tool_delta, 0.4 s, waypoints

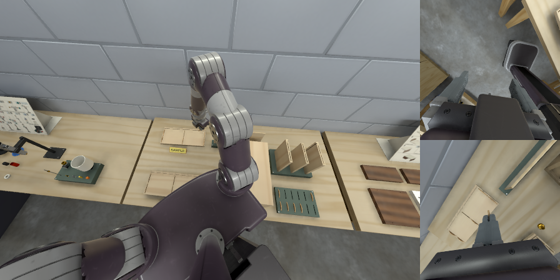R -51 712 498, 2 98 17, 70 11 -70, 2. L -473 655 -193, 0 100 0, 82 0 57, 94. Base. Head -34 60. Camera 1734, 0 87 50, 100 0 0

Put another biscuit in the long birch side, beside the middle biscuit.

R455384607507512443498 L500500500
